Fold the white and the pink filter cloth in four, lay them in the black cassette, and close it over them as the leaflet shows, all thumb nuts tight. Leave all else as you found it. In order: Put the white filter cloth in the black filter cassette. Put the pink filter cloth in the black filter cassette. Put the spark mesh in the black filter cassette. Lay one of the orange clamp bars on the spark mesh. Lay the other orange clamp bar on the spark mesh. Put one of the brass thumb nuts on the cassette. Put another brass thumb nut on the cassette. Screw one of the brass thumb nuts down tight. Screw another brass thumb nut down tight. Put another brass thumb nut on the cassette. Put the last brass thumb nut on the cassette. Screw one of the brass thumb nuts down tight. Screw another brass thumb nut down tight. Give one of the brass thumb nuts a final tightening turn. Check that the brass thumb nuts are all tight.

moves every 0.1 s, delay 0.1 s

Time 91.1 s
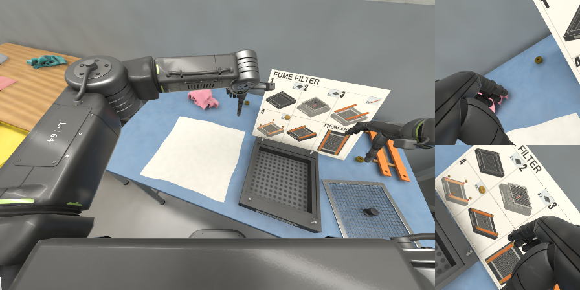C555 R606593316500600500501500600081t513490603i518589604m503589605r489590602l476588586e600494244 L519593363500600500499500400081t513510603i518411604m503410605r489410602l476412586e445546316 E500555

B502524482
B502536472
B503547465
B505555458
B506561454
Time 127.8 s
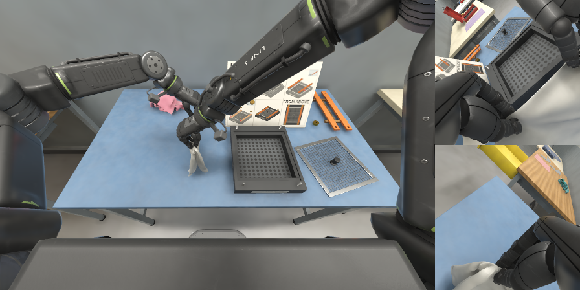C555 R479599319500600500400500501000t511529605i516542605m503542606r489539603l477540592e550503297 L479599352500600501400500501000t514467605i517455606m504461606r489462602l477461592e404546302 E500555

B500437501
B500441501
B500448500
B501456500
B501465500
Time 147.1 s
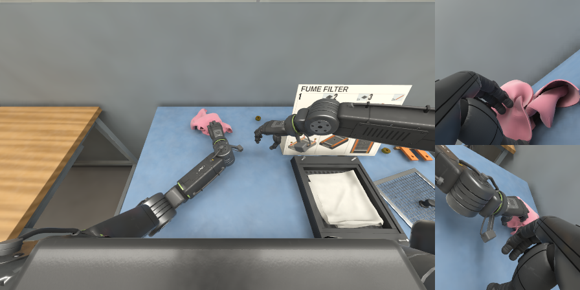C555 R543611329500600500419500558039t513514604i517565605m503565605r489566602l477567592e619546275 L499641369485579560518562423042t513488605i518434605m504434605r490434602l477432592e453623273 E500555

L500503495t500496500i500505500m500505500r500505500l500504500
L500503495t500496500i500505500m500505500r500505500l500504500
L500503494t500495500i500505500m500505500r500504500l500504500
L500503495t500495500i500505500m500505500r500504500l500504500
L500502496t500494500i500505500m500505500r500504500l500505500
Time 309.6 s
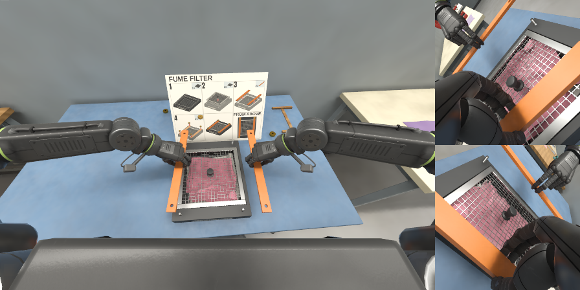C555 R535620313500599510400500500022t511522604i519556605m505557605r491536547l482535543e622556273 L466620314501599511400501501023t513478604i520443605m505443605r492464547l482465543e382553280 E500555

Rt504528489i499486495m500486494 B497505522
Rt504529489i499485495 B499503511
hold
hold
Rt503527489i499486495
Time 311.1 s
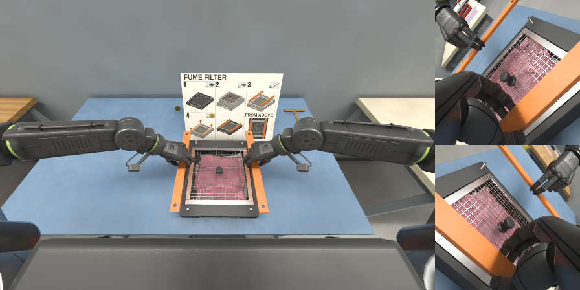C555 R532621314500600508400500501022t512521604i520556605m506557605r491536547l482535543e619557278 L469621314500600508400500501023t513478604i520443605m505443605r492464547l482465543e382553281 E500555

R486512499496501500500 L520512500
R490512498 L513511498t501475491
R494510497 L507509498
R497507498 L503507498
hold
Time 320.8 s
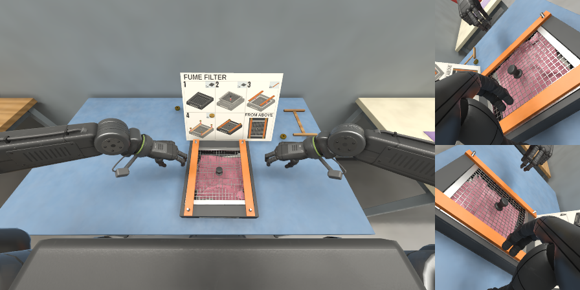C555 R555616312498600508403496523050t512508604i519570605m505570605r492534555l482533550e628556252 L460615312500600509401501484050t513492605i520430605m505430605r492466555l482467550e375553269 E500555

R579475493499519503500e498501435 L456470494496487499500
R580474493499518503500e495504444 L456471494496487499500
R580474493499518503500e493507454 L456471494497487500500
R580474493498518503500 L456471494497487500500
R579475493498519503500 L456470494497487500500e500510460
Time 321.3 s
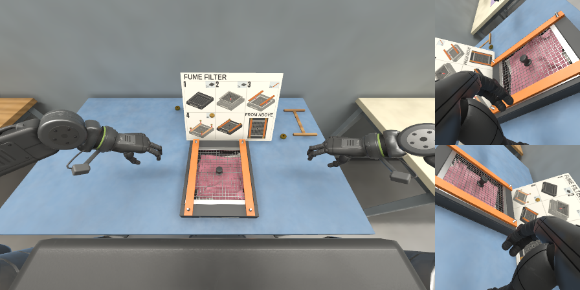C555 R586606310495600508412492547050t512508604i519570605m505570605r492534555l482533550e628556227 L443603310500600505406502467050t513492605i520430605m505430605r492466555l482467550e370554248 E500555

R580475492498519503500 L455470494496488500500
R576476493499518503500 L457472494496488500500
R556482494499513502500 L469479495497491500500
L482488497
L492495498
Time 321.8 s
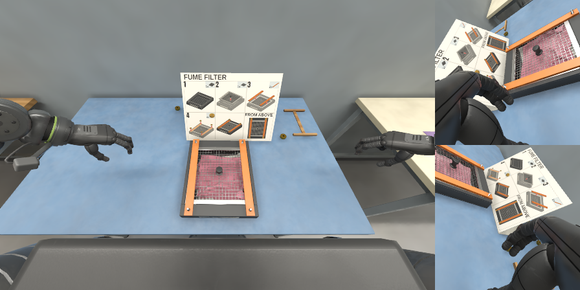C555 R617596307492599507426489567050t512508604i519570605m505570605r492534555l482533550e626558218 L426591308500600501413500451050t513492605i520430605m505430605r492466555l482467550e370558234 E500555

hold
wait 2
R500499499
hold
R500501499 L500502499
R500507499e500507500 L500507499e500508500
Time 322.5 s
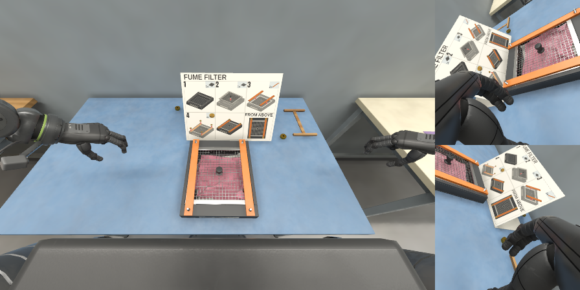C555 R619596307492599507428489568050t512508604i519570605m505570605r492534555l482533550e626558218 L425591308500600500413500450050t513492605i520430605m505430605r492466555l482467550e370558233 E500555

R500516499e500516500 L500516499e500517500
R500525499e500525500 L499525499e500525500
R500532500e500529500 L499533500e500530499
R500533500e500530500 L499534500e500530499
R499531500e500529500 L500531500e500529500
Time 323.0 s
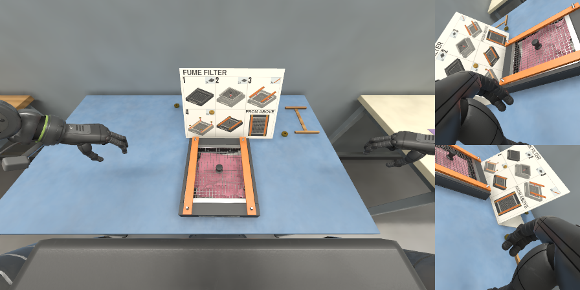C555 R619597307492599507428489568050t512508604i519570605m505570605r492534555l482533550e626559218 L425592308500600500413500450050t513492605i520430605m505430605r492466555l482467550e370560233 E500555

R499529499e500527500 L500529499e500528499
R499527499e500526500 L500527499e500526500
R500526499e500526500 L500526499e500526499
R500523499e500524500 L499523499e500524500
R500522499e500524500 L499522499e500524500
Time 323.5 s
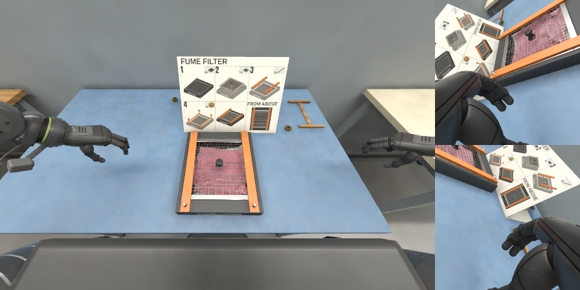C555 R619598307492599507428489568050t512508604i519570605m505570605r492534555l482533550e626559218 L425593308500600500413500450050t513492605i520430605m505430605r492466555l482467550e370560233 E500555

R500517499e500524500 L499517499e500524501
hold
hold
hold
L500501499
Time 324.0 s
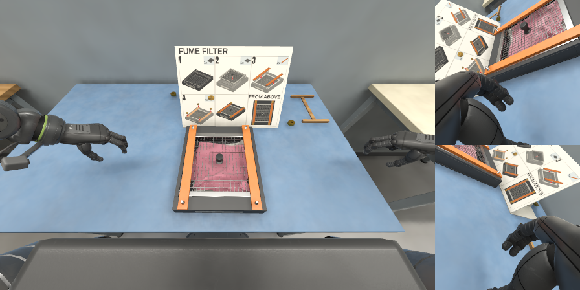C555 R619596307492599507428489568050t512508604i519570605m505570605r492534555l482533550e626558218 L424591308500600500413500450050t513492605i520430605m505430605r492466555l482467550e370559233 E500555

hold
hold
hold
B500499502
B501495509
B502487521
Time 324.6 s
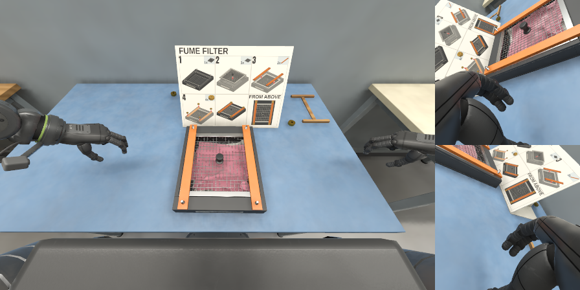C555 R619596307492599507428490568050t512508604i519570605m505570605r492534555l482533550e626558218 L425591308500600500413500450050t513492605i520430605m505430605r492466555l482467550e371559233 E500555

B504478534
B506470547
B508464557
B509460566
B510456572
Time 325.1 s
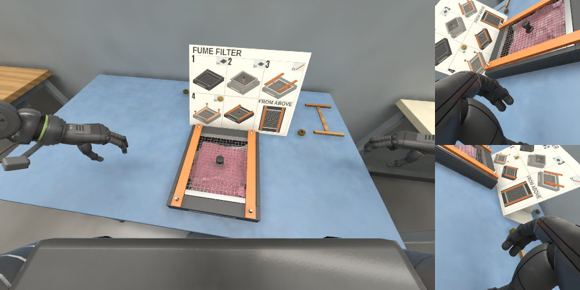C555 R619596307492599507428489568050t512508604i519570605m505570605r492534555l482533550e626558218 L425591308500600500413500450050t513492605i520430605m505430605r492466555l482467550e370559234 E500555

B510454575
B510453576
B510454574
B510457570
B509461563
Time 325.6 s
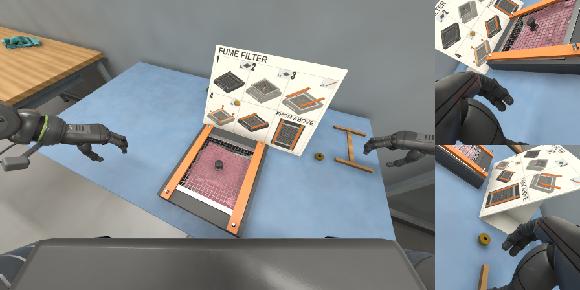C555 R619596307492599507428489568050t512508604i519570605m505570605r492534555l482533550e623558215 L424591308500600500413500450050t513492605i520430605m505430605r492466555l482467550e368559237 E500555

B507467554
B505474543
B503481531
B502489517
hold
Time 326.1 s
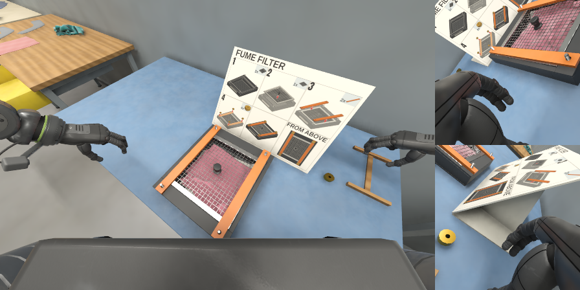C555 R618596307492599507428489568050t512508604i519570605m505570605r492534555l482533550e625558218 L424591308500600500413500450050t513492605i520430605m505430605r492466555l482467550e369559233 E500555

hold
hold
hold
hold
R510505523
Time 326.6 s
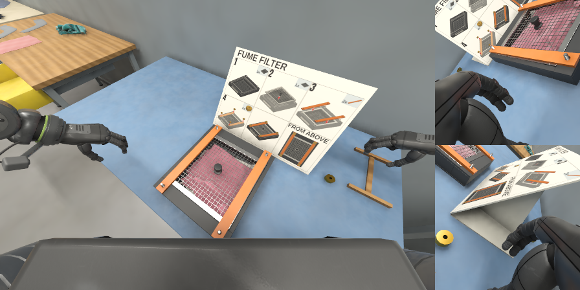C555 R619596307492599507428489568050t512508604i519570605m505570605r492534555l482533550e626558218 L425591308500600500413500450050t513492605i520430605m505430605r492466555l482467550e370559233 E500555

R518510547
R524514567
R526516575
R520516576
R512516573
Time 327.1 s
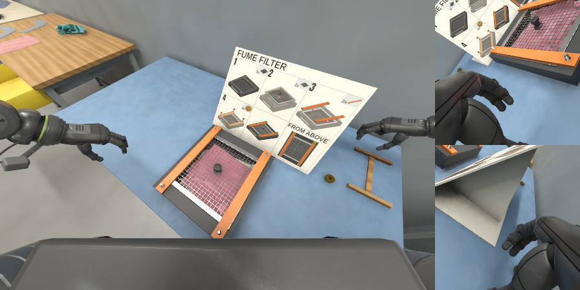C555 R627601329491599506427489568050t512508604i519570605m505570605r492534555l482533550e629555242 L425591308500600500413500450050t513492605i520430605m505430605r492466555l482467550e370559233 E500555

R501515570
R494514565
R492510547
R494506527
hold
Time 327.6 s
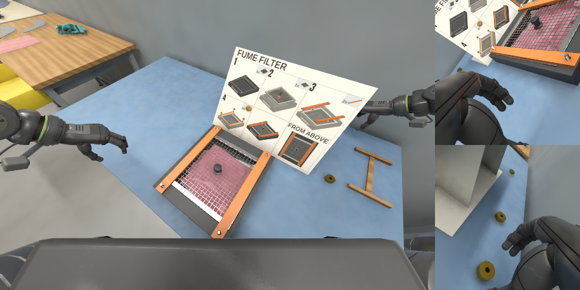C555 R627606351491599506427489568050t512508604i519570605m505570605r492534555l482533550e624555266 L425591307500600500413500450050t513492605i520430605m505430605r492466555l482467550e370559232 E500555

hold
hold
hold
hold
hold
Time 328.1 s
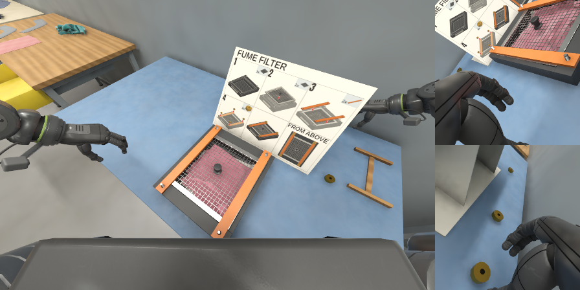C555 R627607353492599507428489568050t512508604i519570605m505570605r492534555l482533550e624555267 L425591307500600500413500450050t513492605i520430605m505430605r492466555l482467550e370559233 E500555

R486501509e497497507
R472504519e495497515
R461506528
R457507531
R457507531
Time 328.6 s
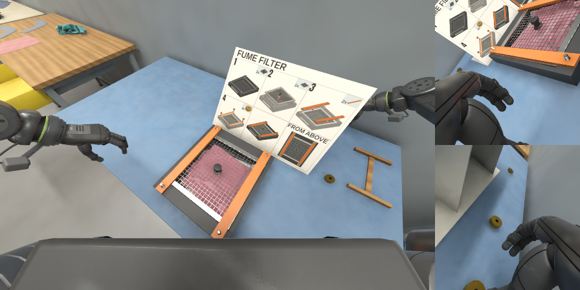C555 R617608360492599507428490568050t512508604i519570605m505570605r492534555l482533550e621554273 L425591307500600500413500450050t513492605i520430605m505430605r492466555l482467550e370559233 E500555

R459508529501500499500
R462508527
R465508525
R466508524
R469508522e484503524
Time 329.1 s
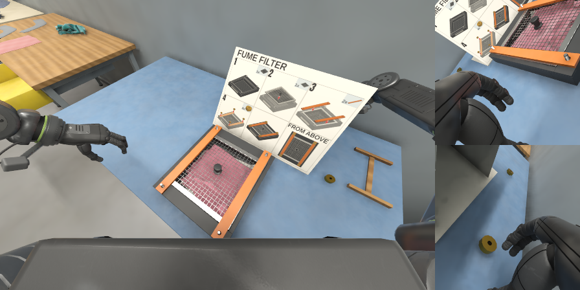C555 R602612371493600507427490568050t512508604i519570605m505570605r492534555l482533550e616556282 L425591307500600500413500450050t513492605i520430605m505430605r492466555l482467550e370559233 E500555

R478506516e487501519
hold
R495500503
hold
hold
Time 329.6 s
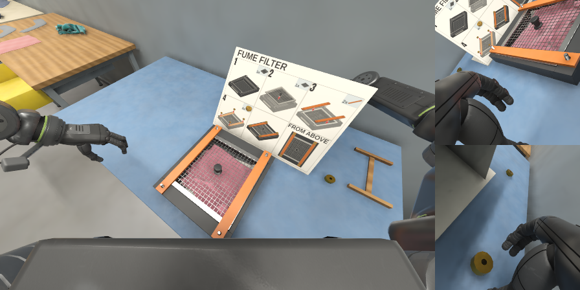C555 R597613375493599507427490568050t512508604i519570605m505570605r492534555l482533550e613556286 L425591307500600500413500450050t513492605i520430605m505430605r492466555l482467550e370559232 E500555

hold
R493506496500500501500
R487513493
R487520493
R490521495
R494516497
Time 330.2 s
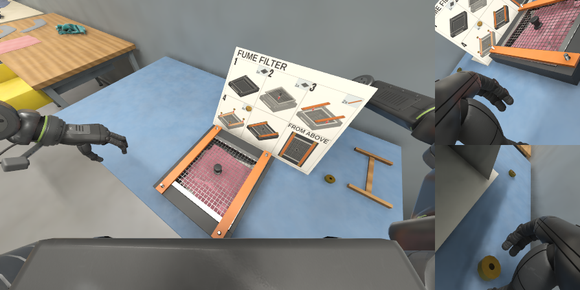C555 R594617374492599507428489568050t512508604i519570605m505570605r492534555l482533550e613557286 L425591307500600500413500450050t513492605i520430605m505430605r492466555l482467550e370559233 E500555

R497509498
hold
hold
Rt501501500
hold
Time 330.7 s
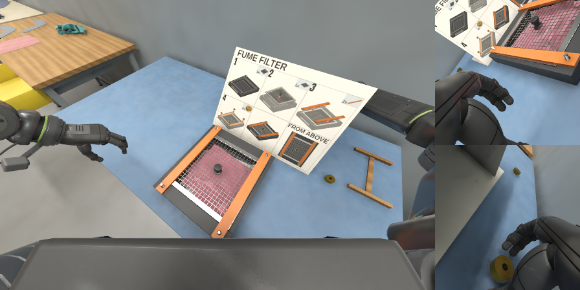C555 R593621374492599507428489568049t512508604i519570605m505570605r492534555l482533550e613559286 L425591307500600500413500450050t513492605i520430605m505430605r492466555l482467550e370559233 E500555

Rt501503500i501497500m500498500
Rt501508500i501491500m500492500
Rt501512500i500488500m500488500
Rt501512500i500488500m500488500
Rt500510500i500496500m500496500
Rt500503500i500496500m500495500
Rt500506499m500497499
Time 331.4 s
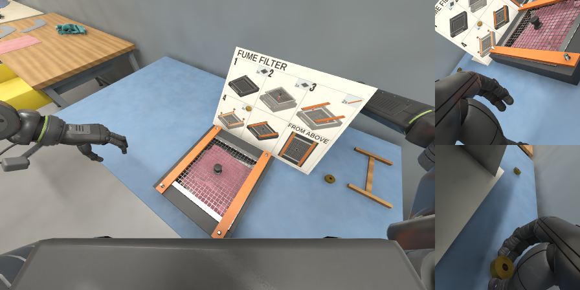C555 R593621374492599507428489568026t513520605i520558605m505559605r492534555l482533550e613559286 L425591307500600500413500450050t513492605i520430605m505430605r492466555l482467550e370559233 E500555

Rt502521493i498489497m499488496r500500498l501500498
Rt504535484i497483494m499483492
Rt505537481i497481492m499481491r500500498
Rt505538480i498478491m499479490r500500498l500500498
Rt503533484i498482493r500500498
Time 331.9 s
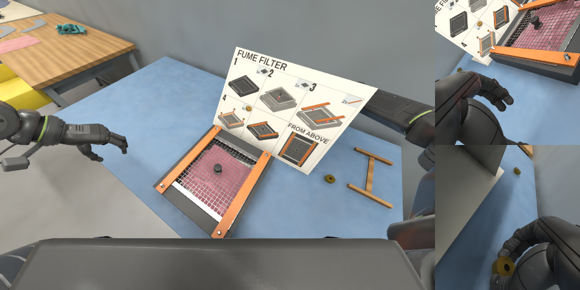C555 R593621374492599507428489568019t514524604i519554605m505557605r492534553l482533548e613559286 L425591307500600500413500450050t513492605i520430605m505430605r492466555l482467550e370559233 E500555

Rt500524490i498486495m502483493r500500498l500500498
Rt495515494i498498500m507484494r500500498l501501498
Rt494509497i499500501m507486495r500500498
Rt495506498i500503501m504486495r500500498l500501498
Rt500486505i501508502m501508503r500501504l500499505
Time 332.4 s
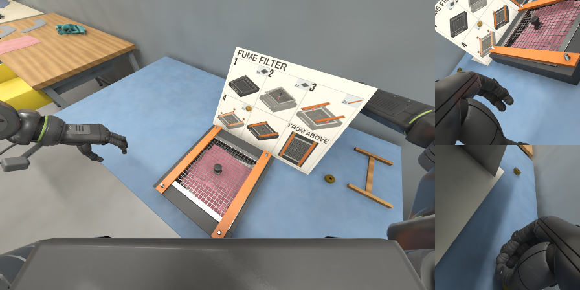C555 R593621374492599507428489568000t512538599i519547603m505545601r492534550l483534545e613559286 L425591307500600500413500450050t513492605i520430605m505430605r492466555l482467550e370559233 E500555

Rt501488505i501505502m500508504r500500506
hold
Rt500498501m500501501r500500502
hold
hold
R503487497
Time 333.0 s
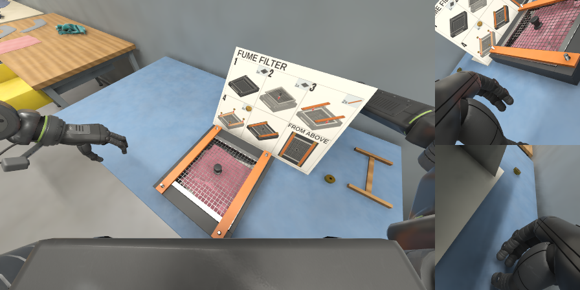C555 R593621374492599507428489568014t512526604i520553605m505553605r492534555l482533550e613559286 L425591307500600500413500450050t513492605i520430605m505430605r492466555l482467550e370559233 E500555

R507475495
R516469488
R526470481
R538476473e517490474
R547481467e518493471
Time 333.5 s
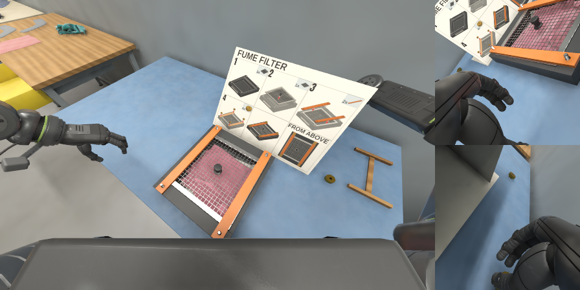C555 R600611369492599508428489568014t512526604i520553605m505553605r492534555l482533550e618555280 L425591307500600500413500450050t513492605i520430605m505430605r492466555l482467550e370559232 E500555

R553485463e518495470
R554486461e515498469
R550486456e515498465
R543485450
R531485440
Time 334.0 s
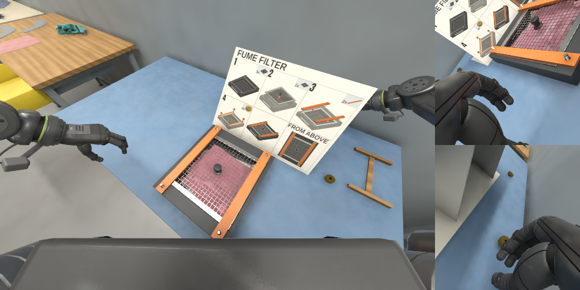C555 R619606354492599508428489568014t512526604i520553605m505553605r492534555l482533550e624553265 L425591307500600500413500450050t513492605i520430605m505430605r492466555l482467550e370559233 E500555

R520484430
R509484424
R499483422499498500500
R485483425499492500500e500511430
R471484430499485500500e497512442
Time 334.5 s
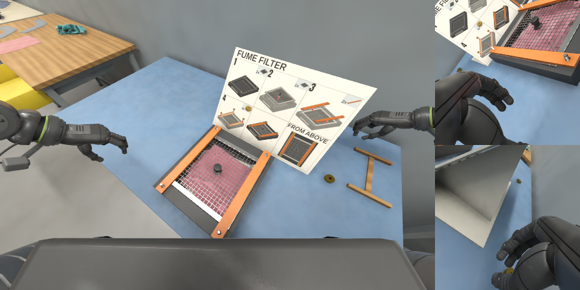C555 R623600326493599508426489567014t512526604i520553605m505553605r492534555l482533550e629555237 L425591308500600500413500450050t513492605i520430605m505430605r492466555l482467550e370559233 E500555

R456484437499478501500
R446485442499474501500e494504461
R439486450499473501500e496493473
R435487461499475501500
R430489480499482501500
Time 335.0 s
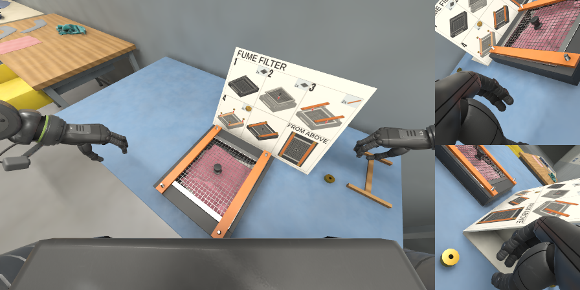C555 R603594305491599505409490541014t512526604i520553605m505553605r492534555l482533550e627556222 L425591308500600500413500450050t513492605i520430605m505430605r492466555l482467550e370559233 E500555

R426490498
R423493513499495501500
R421494522
R421495528
R421496532500500501500
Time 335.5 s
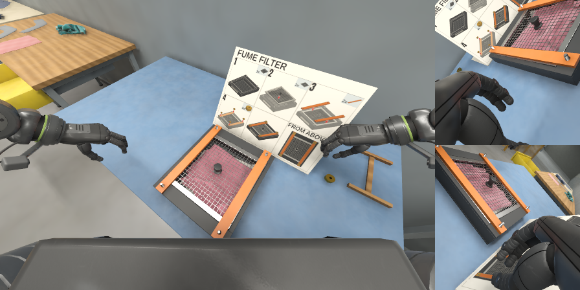C555 R577591308491600503406491533014t512526604i520553605m505553605r492534555l482533550e628554230 L425591308500600500413500450050t513492605i520430605m505430605r492466555l482467550e370559233 E500555

R422499536500501501500
R424502539501502502500
R425504542501503502500e481496582 Le500501500
R426505543501503502500
R427505544501503501500
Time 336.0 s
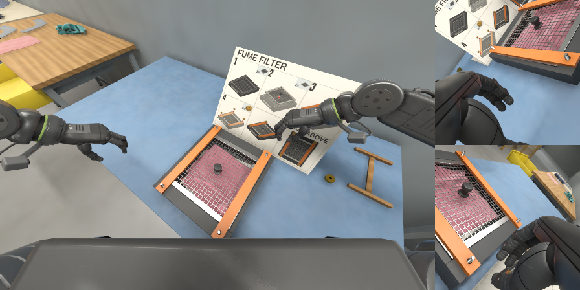C555 R548592323491600502407490535014t512526604i520553605m505553605r492534555l482533550e627553259 L425591308500600500413500450050t513492605i520430605m505430605r492466555l482467550e370559233 E500555

R427506544501503501500
R427506544501503501500
R427506544502503501500e448496567
R429507543502503501500
R434510540502503501500
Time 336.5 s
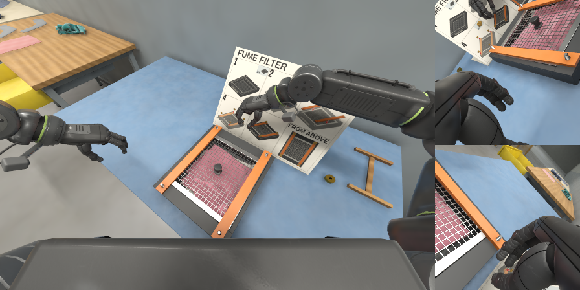C555 R521594340491600503408490538014t512526604i520553605m505553605r492534555l482533550e611552289 L425591307500600500413500450050t513492605i520430605m505430605r492466555l482467550e370559233 E500555

R446517532
R460523522501502501500
R476520512
R488513506
hold
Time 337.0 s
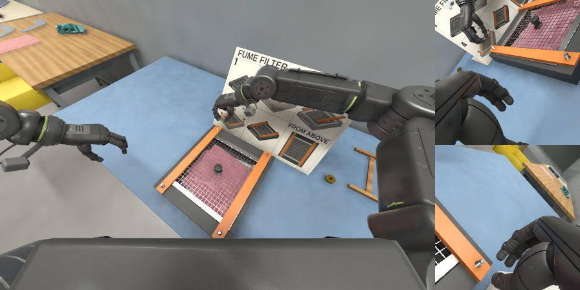C555 R504601351490599503409490541014t512526604i520553605m505553605r492534555l482533550e594554304 L425592307500600500413500450050t513492605i520430605m505430605r492466555l482467550e371559232 E500555

hold
R500500499
hold
R502497497t500497500i500503500m500503500
R511487490t500491500i500509500m500508500
R522476481t500486500i500514500m500514500
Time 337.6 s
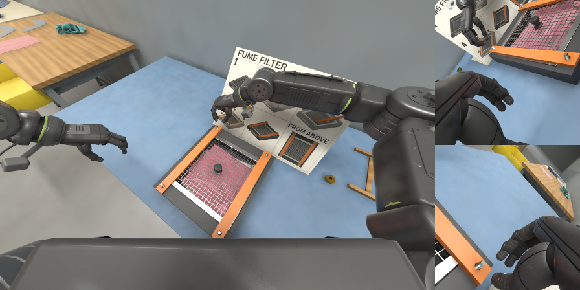C555 R503602351490599504409489541017t512525604i520554605m505554605r492534555l482533550e594554304 L425592307500600500413500450050t513492605i520430605m505430605r492466555l482467550e371559232 E500555

R536472472500499500500t500485500i500515500m500515500e536485473
R548475465m500510500
R558483460500498500500
R565489457500497499500i500501500
R569493456499496499500
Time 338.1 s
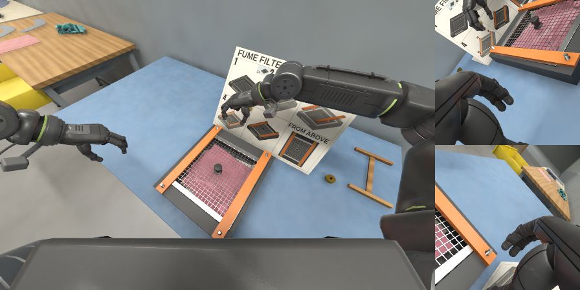C555 R516593342490599505409489540049t512509604i520570605m505570605r492534555l482533550e606550294 L425591307500600500413500450050t513492605i520430605m505430605r492466555l482467550e371559233 E500555

R570495455499496499500
R570496455499496500500
R570496454
R571497455499496500500
R571497456
